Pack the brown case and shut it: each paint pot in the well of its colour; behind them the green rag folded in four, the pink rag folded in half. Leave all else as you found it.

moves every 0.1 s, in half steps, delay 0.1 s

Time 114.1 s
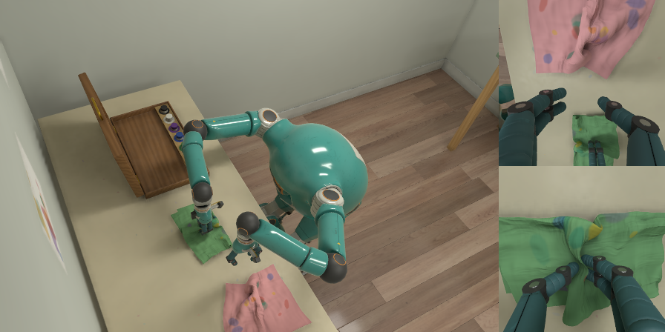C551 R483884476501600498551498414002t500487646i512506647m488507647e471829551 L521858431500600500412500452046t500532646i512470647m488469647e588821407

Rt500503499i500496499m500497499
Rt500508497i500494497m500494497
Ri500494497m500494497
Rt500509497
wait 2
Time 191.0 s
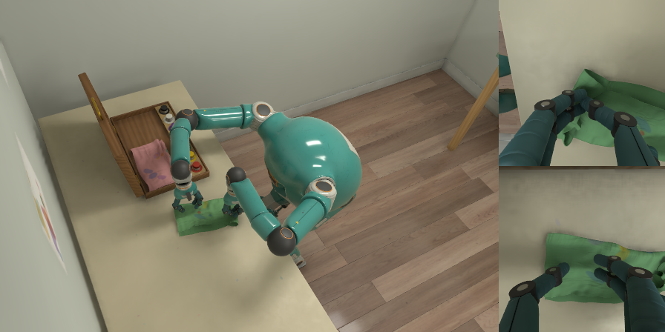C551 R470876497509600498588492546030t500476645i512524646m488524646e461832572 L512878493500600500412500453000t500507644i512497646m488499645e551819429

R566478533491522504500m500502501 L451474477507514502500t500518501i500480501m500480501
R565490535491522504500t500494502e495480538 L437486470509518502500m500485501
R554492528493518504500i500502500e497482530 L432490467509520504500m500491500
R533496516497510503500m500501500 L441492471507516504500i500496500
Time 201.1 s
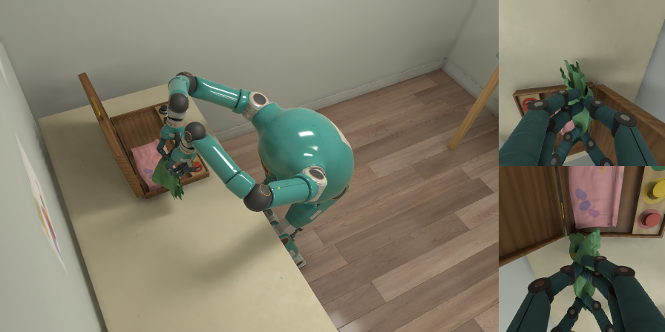C551 R446835526481594473585529543000t500493646i512507646m488505648e456816606 L455836507467594501415471457000t500509647i512490647m488496648e529807461

B501466492
B501465491
B501464491
B501462490
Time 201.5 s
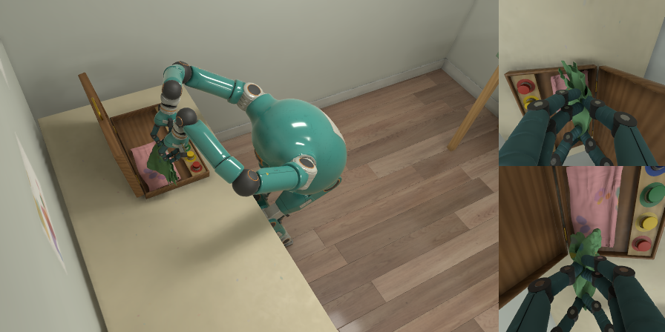C551 R438835543480594473586529541000t500493646i512507646m488505648e450816622 L446836524467594502414471459000t500509647i512491647m488496648e519807475

B500461490
B500462490
B501462491
B501462491
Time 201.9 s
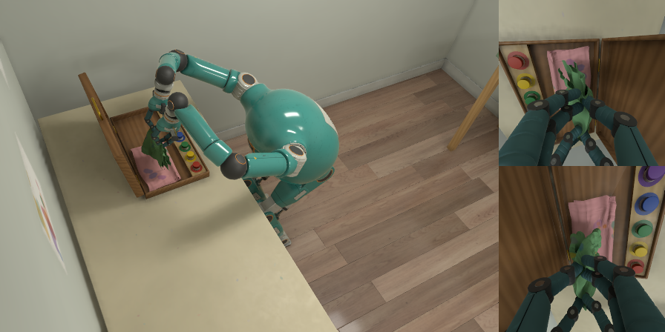C551 R430835562480594474588529538000t500493646i512507646m488505648e444816641 L437836543467594503413471462000t500509647i512491647m488496648e509807492

B501463491
B500465491
B500466491
B501468492
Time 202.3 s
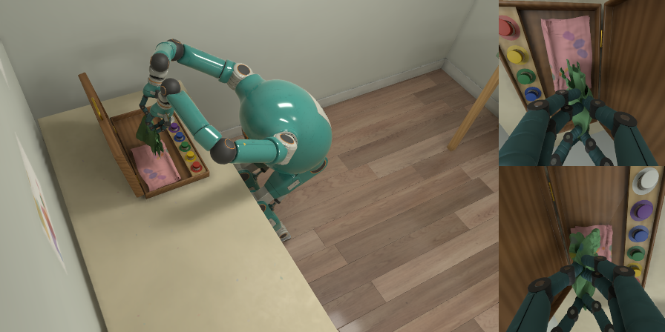C551 R422835581479594475589529536000t500493646i512507646m488505648e438816659 L429836561467594504411471464000t500509647i512491647m488496648e499806509

B501471493
B501473493
B500476494
B500479495
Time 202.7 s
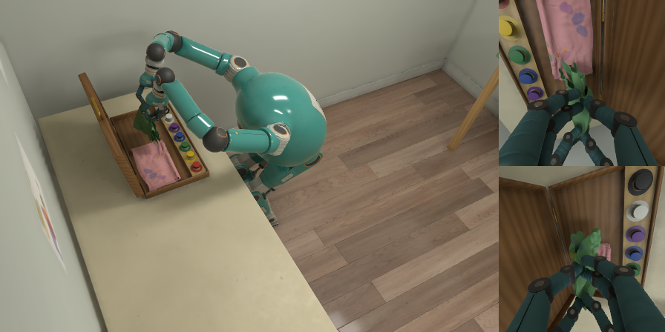C551 R416835595478594475589529534000t500493646i512507646m488505648e434816674 L423836576467594505411471466000t500509647i512491647m488496648e492807522

B500482495
B501485496
B501489497
B500493499
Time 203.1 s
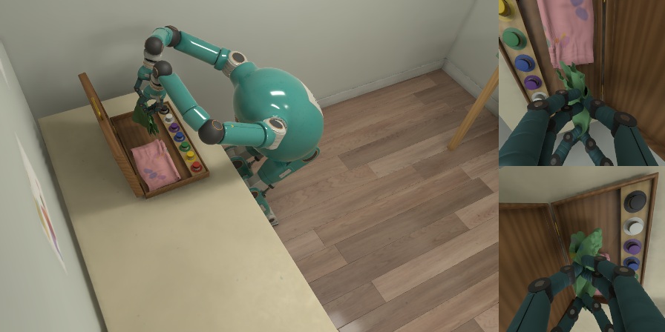C551 R413835605478594475590529533000t500493646i512507646m488505648e431816685 L419836585467594505410471467000t500509647i512491647m488496648e486806532

hold
hold
hold
hold
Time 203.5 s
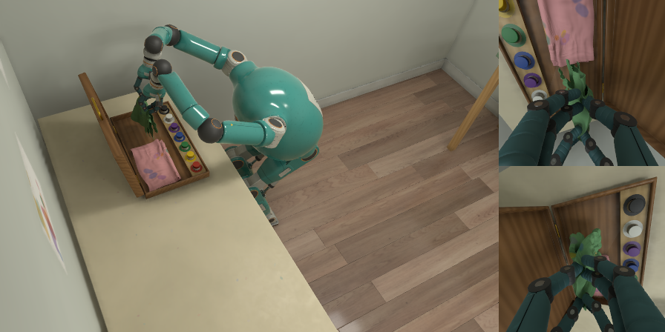C551 R413835605478594475590529533000t500493646i512507646m488505648e431816685 L419836586467594505410471467000t500509647i512491647m488496648e486806532

hold
hold
hold
hold
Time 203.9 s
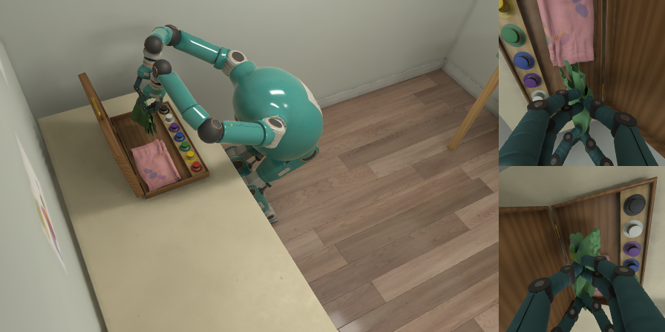C551 R413835605478594475590529533000t500493646i512507646m488505648e431816685 L419836586467594505410471467000t500509647i512491647m488496648e486806532

hold
hold
R482504500502498501500 L484504500500498502500
R463508499503498503500 L465508500503498503500
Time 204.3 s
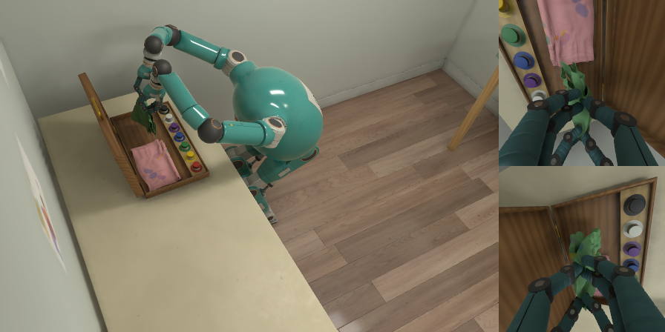C551 R412835605478594475590530533000t500493646i512507646m488505648e431816685 L419836586467594505410470467000t500509647i512491647m488496648e486807532

R444514498504496507500 L449514500506496507500
R432516499506494509500 L438514501506494509500
R428516500506494509500 L433516502506494509500
R427514498506496509500 L433516502506496509500
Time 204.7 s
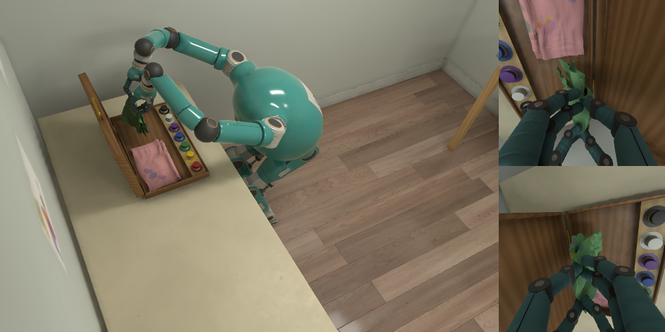C551 R399838605474594478587532537000t500493646i512507646m488505648e431818683 L407838586462592508413468463000t500509647i512491647m488496648e483809536

R425514498506496509500 L433516502506494509500
R430516499506494509500 L435518502506494509500
R443520502504494509500e500502492 L448522505504496509500
R462526503502496510500e497508505 L465526507502496510500
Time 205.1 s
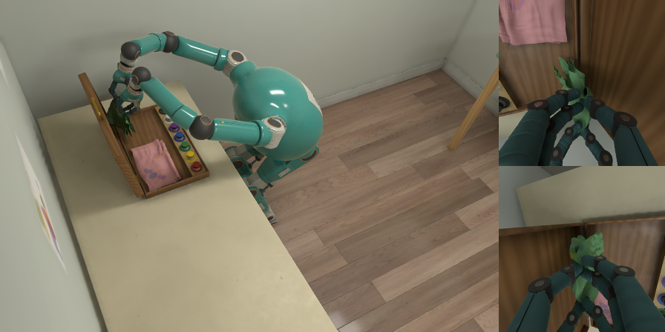C551 R384842605470594482583535542000t500493646i512507646m488505648e430820677 L393842587457590510416465458000t500509646i512491647m488496648e477813542

R490536511500498508500e492522527 L492536510500498508500
R516548515498500507500e491528546 L516546515500498506500
R532552519e495526555 L531550517499498504500
R540550521 L538550521
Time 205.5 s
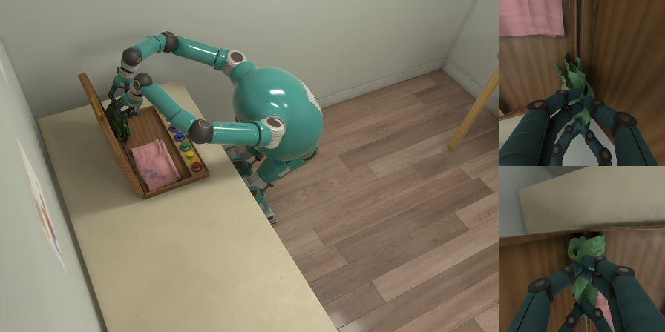C551 R383850608465592481581540543000t500493646i512507646m488505648e429823682 L392851589452587510419460456000t500509646i512491647m488496648e477817540

R545552524 L543552524
R546552526501500498500 L545552524501500498500
R548552527501498496500 L547552523
R548550527501498496500 L548550525501502498500
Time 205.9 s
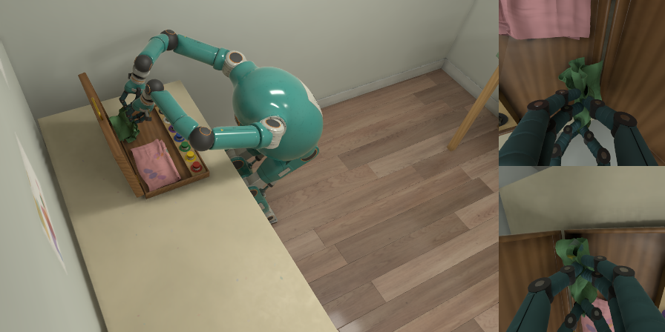C551 R393862613465592482581540543000t500493646i512507646m488505648e428828693 L402862595452587510419461456000t500509646i512491647m488496648e478820534

R548550525501500496500 L546550526501500498500
R545548524 L543548524501500498500e502504493
R536540522501500498500 L538542519e501504496
R531532517 L531532517
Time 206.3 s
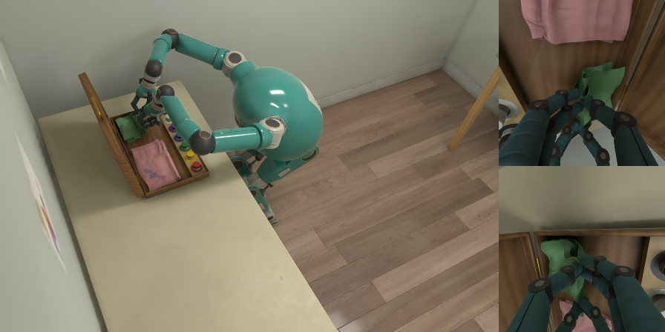C551 R403872618467593482582538544000t500493646i512507646m488505648e429833701 L412873600453588511419462456000t500509647i512491647m488496648e479823531

R526528514 L526528514500500498500
R521524511 L521524511
R512514507 L512512507
hold
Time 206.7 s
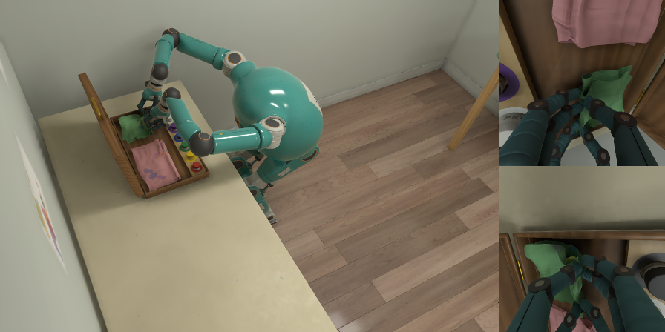C551 R408878621467593482582537544000t500493646i512507646m488505648e430835705 L417878603454588511418463456000t500509647i512491647m488496648e479825531

R500500500 L500500500
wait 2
Rt500502498i500501499m500498498 Lt500496498i500501499m500502498
Rt500494499i500507500m500507499 Lt500505499i500495500m500492499
Rt500488500i500511501m500513499 Lt500510499i500491500m500486499
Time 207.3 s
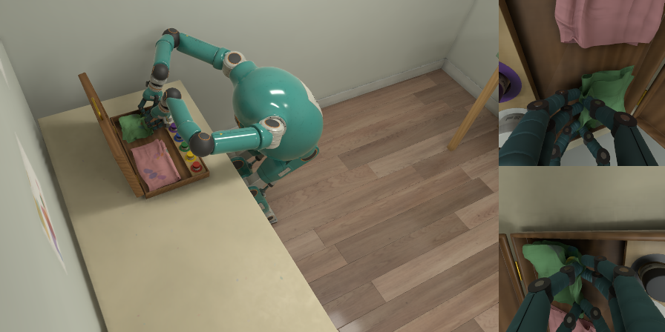C551 R408878621467593482582537544000t500493646i512507646m488505648e430835705 L417879603454588511418463456000t500509646i512490647m488495648e479825531

Rt500487500i500511500m500514499 Lt500511499i500491499m500486499
Rt500492500i500507500 Li500494500
Rm500504500 Lt500503500
hold
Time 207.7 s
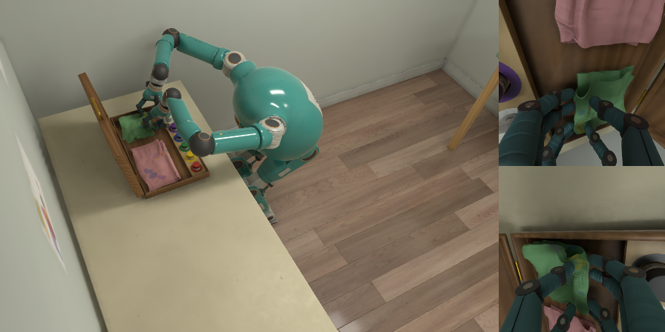C551 R408878621467593482582537544021t500480645i512518646m488518646e430835705 L417879603454588511418463456021t500520645i512481647m488482646e479825531

R500498500 L502496500
R505484503 L506484499
R507466504 L510468498
R507450504e506472499 L512452497
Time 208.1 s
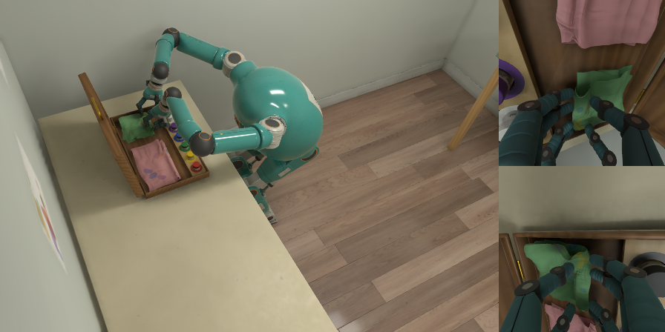C551 R409876621467593482582537544022t500480645i512519646m488519647e430834705 L418876603454588511418463456022t500520645i512481647m488481646e479824531

R507440504e506470500 L512440497
R505422503e506464492 L508424498
R499408496500500502500 L507414496t500505500i500496499m500496500
R497404478496500507500 L514426482499500496500t500512500i500488499m500488500
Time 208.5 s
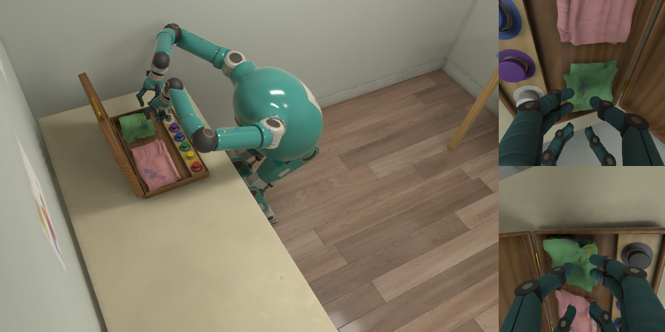C551 R410861622467593482582538544022t500480645i512519646m488519647e432828705 L420862602454588511418463456023t500520645i512481647m488481646e481818530

R494408458493500512500 L526448465499500494500i500489500
R489416441490500517500 L540470445500498492500
R489422431489500521500 L552486427499498488500e549490447
R488426427487500524500 L560496417497498486500
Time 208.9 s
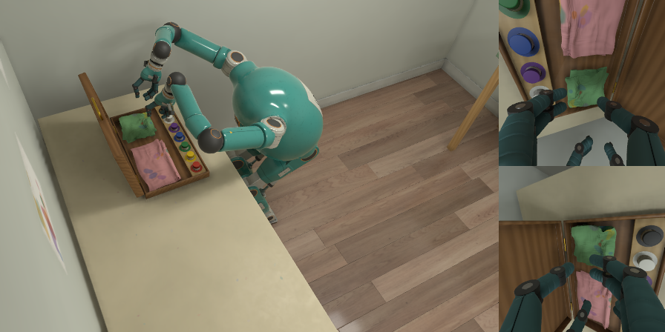C551 R408841612458588477577548542022t500480645i512519646m488519647e431820696 L427852593458590510417466456045t500532645i512470647m488469646e487813526

R487428425486500526500e508462442 L563498414497498486500
R487428425486500526500 L562500417499498486500
R488426427487500524500 L562498417499498486500
R488428427487500524500 L561498415496498484500
